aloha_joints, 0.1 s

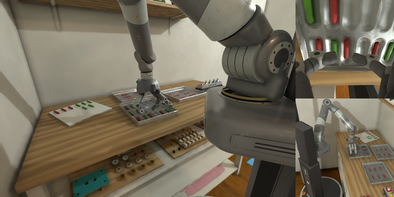R joints -37 49 -68 130 47 57 38, 429 -158 38, -2 -4 -100, -61 -79 5, 29, tips 0 -27 158, 30 116 165, 0 25 160, -30 121 160. Torso joints 763. Base. Camera 177 454 332, 37 -87 -32, -92 -38 -3
[-0.638, 0.856, -1.192, 2.263, 0.825, 0.995, 0.668, 0.19, 0.000, -0.027, 0.158, 0.030, 0.116, 0.165, 0.000, 0.025, 0.160, -0.030, 0.121, 0.160, 0.763, 0.000, 0.000, 0.000]

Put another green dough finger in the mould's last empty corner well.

[-0.638, 0.880, -1.182, 2.160, 0.770, 1.044, 0.716, 0.19, 0.000, -0.028, 0.158, 0.030, 0.121, 0.160, 0.000, 0.025, 0.160, -0.030, 0.125, 0.158, 0.762, 0.000, 0.000, 0.000]
